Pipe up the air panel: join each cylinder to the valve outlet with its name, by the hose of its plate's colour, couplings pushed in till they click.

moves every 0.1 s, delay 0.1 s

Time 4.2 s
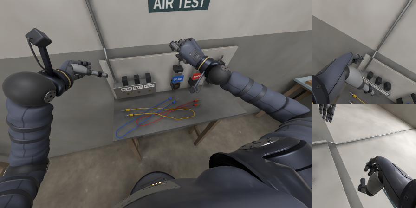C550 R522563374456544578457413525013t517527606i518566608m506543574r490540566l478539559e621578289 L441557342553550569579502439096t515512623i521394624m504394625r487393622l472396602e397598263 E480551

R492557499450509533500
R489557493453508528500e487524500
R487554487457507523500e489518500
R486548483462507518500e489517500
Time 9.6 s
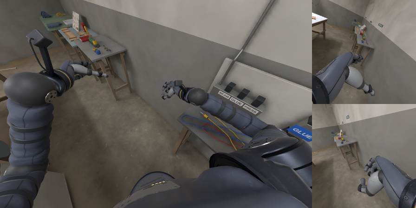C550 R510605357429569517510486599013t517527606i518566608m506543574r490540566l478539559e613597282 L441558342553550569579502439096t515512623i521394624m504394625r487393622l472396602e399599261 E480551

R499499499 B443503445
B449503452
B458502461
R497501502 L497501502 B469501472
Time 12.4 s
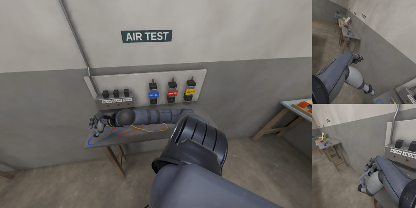C540 R420609327437569464440486579013t517527606i518566608m506543574r490540566l478539559e541601345 L380562269491550586600502509096t515512623i521394624m504394625r487393622l472396602e403603181 E437540

hold
hold
R500507510500505497500
R499515521500510493500
R498524532500515489500
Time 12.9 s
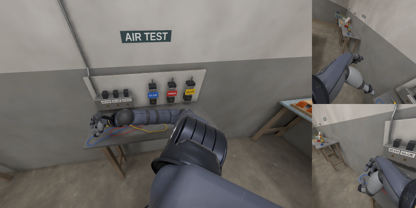C540 R420612332438572469446489583013t517527606i518566608m506543574r490540566l478539559e539602345 L380562269491550586600502509096t515512623i521394624m504394625r487393622l472396602e403603181 E437540

R497531541501519486500
R497534544501520485500
R497534545501521485500
R497532546501520486500e472506498
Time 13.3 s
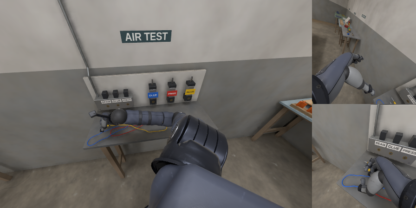C540 R419627351448585486471498596013t517527606i518566608m506543574r490540566l478539559e530607343 L380562269491550586600502509096t515512623i521394624m504394625r487393622l472396602e403603181 E437540

R496530545501519487500
R495530535501515489500
R495530522500510493500
R496525510500506496500
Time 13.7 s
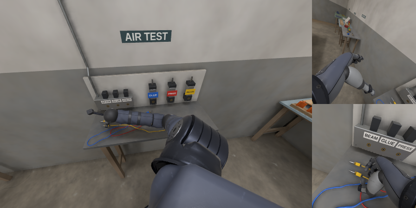C540 R418641367461592497493501600013t517527606i518566608m506543574r490540566l478539559e519610341 L380562269491550586600502509096t515512623i521394624m504394625r487393622l472396602e403602181 E437540

R497518502501503498500
R498509499
hold
hold
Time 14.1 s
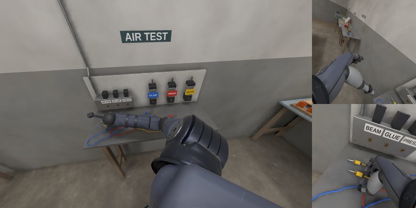C540 R417646368462593498496500600013t517527606i518566608m506543574r490540566l478539559e517612339 L380562269491550586600502509096t515512623i521394624m504394625r487393622l472396602e403603181 E437540

R496505501
R492509502
R492512501500499500500
R494512500
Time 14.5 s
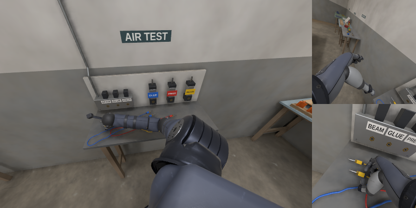C540 R415649368463593498495500600013t517527606i518566608m506543574r490540566l478539559e515613338 L380562269491550586600502509096t515512623i521394624m504394625r487393622l472396602e403603181 E437540

R496511499
R498507500500500500500
R500504500
hold
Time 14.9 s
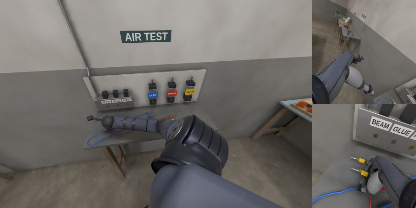C540 R413652368462593498495500600013t518527606i518566608m506543574r490540566l478539559e513613338 L380561269491550586600502509096t515512623i521394624m504394625r487393622l472396602e403603181 E437540

R499503500t500500501
hold
Rt500504500i500496500
Rt500505500i500495500
Ri500495500
Ri501495500
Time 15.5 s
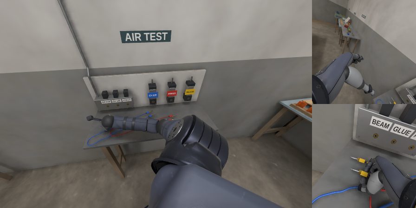C540 R413652368462593498495500600008t518530606i518563608m506543574r490540566l478539559e513614338 L380562269491550586600502509096t515512623i521394624m504394625r487393622l472396602e403603181 E437540

Ri501495500
Rt500503500i501495500
Rt500503499i500496498r500500499
Rt501513494i502488493m500500497r500500497l501500498
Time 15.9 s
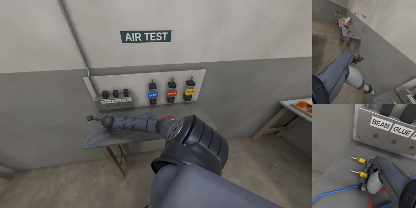C540 R413652368462593498495500600005t518531606i519558608m506543574r490540566l478539559e513614337 L380562269491550586600502509096t515512623i521394624m504394625r487393622l472396602e403603181 E437540

Rt502521489i504481488
Rt502522487i504480486m500500497r500500497l501501497
R501501501t502522487i504481488m500500497r500500497
R501493501500501500500t502522487m500500497r500500497l500500498e501496504
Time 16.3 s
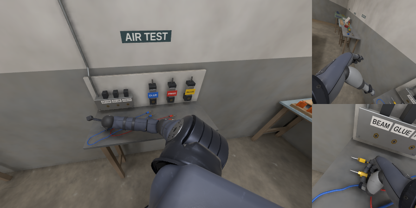C540 R413652368463593498495500600002t518533606i519556606m506543571r490540563l479540557e513614337 L380562269491550586600502509096t515512623i521394624m504394625r487393622l472396602e403603181 E437540

R504484502499503501500t502522487i504480487m500500497r500500497l500500498
R513477504497505502500t502518490i504483490m500500497r500500497l500500498
R526477506496507503500t502514492i503486492m500500497l500501498
R541483509494510505500t501510495i502490495m500500497r500501497l500501498
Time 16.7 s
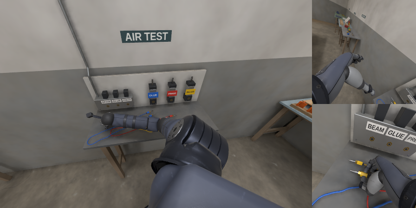C540 R417645369460592497501503600001t518534606i519557607m506543567r490540559l479540554e519611340 L381562269491550586600502509096t515512623i521394624m504394625r487393622l472396602e403603181 E437540

R554491513492513506500t501511494i502489494m500500497l500501498
R559494515492514506500t501514492i503486492m500501498l500501498e554486505
R560494514492515506500t501516490i503485491m500501498r499501499e555482504
R559495514491515506500t502519488i504483489m500501499
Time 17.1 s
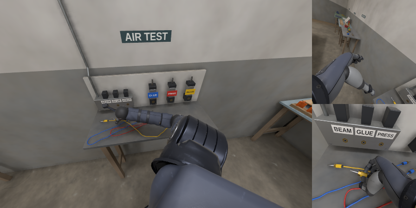C540 R440641375452587496519515597002t518534607i519557607m506544563r490541557l478541551e541606342 L380562269491550586600502509096t515512623i521394624m504394625r487393622l472396602e403603180 E437540

R559496514490516506500t503521487i504481487r499502499
R559495514490517507500t503522486i504480486
R559496514491517507500
R560497514491517507500
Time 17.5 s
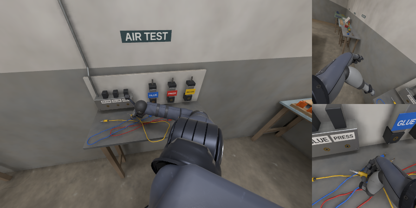C540 R466638381442581497540532586002t517534606i519557607m506545563r490543556l478542551e564599336 L380561269491550586600502509096t515512623i521394624m504394625r487393622l472396602e403602181 E437540

R560497514490518507500
R560497514490518507500
R559497514490518507500
R559497514490517507500
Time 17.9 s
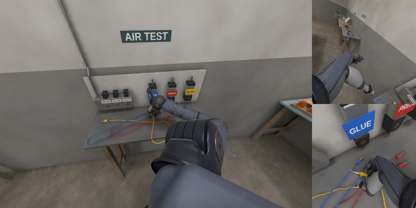C540 R492636387433574502556549567001t517534606i519557607m506545563r490543556l478542551e576602320 L380561269491550586600502509096t515512623i521394624m504394625r487393622l472396602e403602181 E437540

R559497514491517507500e515502474
R559497513491517506500t503520487i504481487
R559497513491516506500t502516491i503484491m500501499r500501499l500501499
R559497513492514506500t502511494i502488494m500501498r500501498
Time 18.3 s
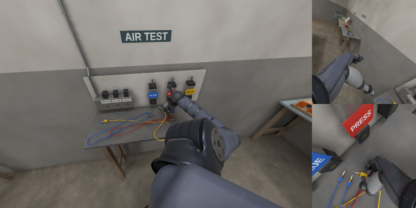C540 R518635393427567510564563543001t517534606i519557607m506545563r490543556l478542551e582603310 L380562269491550586600502509096t515512623i521394624m504394625r487393622l472396602e403603181 E437540

R558497513493513505500t502510495i502490495m500501499r500501499
R558496513494511504500e508492496
R558495513495510504500t501512493i502489493m500500501e508489500
R559496513496508503500t501511494i502490495r500500501l501499501
